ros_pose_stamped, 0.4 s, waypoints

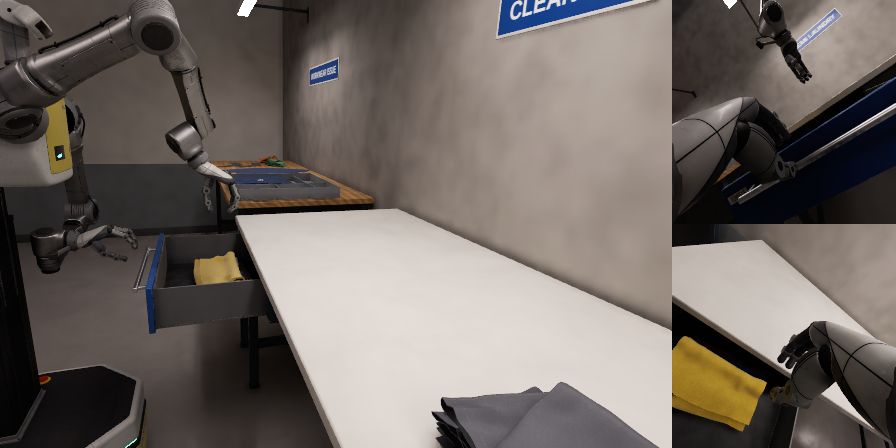R 560 -108 953, -5 0 -100, 100 0 -5, 40, tips 14 23 134, 25 79 135, 7 78 136, -12 79 131. L 271 21 789, 77 1 -64, -64 -1 -77, 36, tips 14 -25 134, 24 -77 136, 7 -77 136, -12 -78 132. Base. Camera 484 -1405 1227, 33 91 -24, 94 -33 3
right_pose: {position: {x: 0.5599, y: -0.1078, z: 0.9529}, orientation: {x: -0.706, y: -0.708, z: 0.016, w: 0.019}}
right_gripper: {position: 0.0398}
right_thumb: {thumb_x: 0.0140, thumb_y: 0.0227, thumb_z: 0.1344}
right_index: {index_x: 0.0251, index_y: 0.0789, index_z: 0.1354}
right_middle: {middle_x: 0.0066, middle_y: 0.0784, middle_z: 0.1356}
right_ring: {ring_x: -0.0116, ring_y: 0.0792, ring_z: 0.1313}
left_pose: {position: {x: 0.2705, y: 0.0207, z: 0.7894}, orientation: {x: -0.643, y: 0.637, z: -0.300, w: 0.302}}
left_gripper: {position: 0.0360}
left_thumb: {thumb_x: 0.0143, thumb_y: -0.0247, thumb_z: 0.1342}
left_index: {index_x: 0.0245, index_y: -0.0771, index_z: 0.1355}
left_middle: {middle_x: 0.0066, middle_y: -0.0767, middle_z: 0.1355}
left_ring: {ring_x: -0.0117, ring_y: -0.0782, ring_z: 0.1316}
base: {forward: 0.0000, left: 0.0000, turn_left: 0.000}

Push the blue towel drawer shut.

right_pose: {position: {x: 0.5601, y: -0.1078, z: 0.9528}, orientation: {x: -0.706, y: -0.708, z: 0.016, w: 0.019}}
right_gripper: {position: 0.0401}
right_thumb: {thumb_x: 0.0141, thumb_y: 0.0225, thumb_z: 0.1344}
right_middle: {middle_x: 0.0066, middle_y: 0.0783, middle_z: 0.1356}
right_ring: {ring_x: -0.0113, ring_y: 0.0788, ring_z: 0.1311}
left_pose: {position: {x: 0.3160, y: 0.0185, z: 0.7430}, orientation: {x: -0.643, y: 0.639, z: -0.298, w: 0.298}}
left_gripper: {position: 0.0363}
left_thumb: {thumb_x: 0.0141, thumb_y: -0.0245, thumb_z: 0.1342}
left_index: {index_x: 0.0245, index_y: -0.0776, index_z: 0.1351}
left_middle: {middle_x: 0.0066, middle_y: -0.0768, middle_z: 0.1351}
base: {forward: 0.0000, left: 0.0002, turn_left: 0.000}
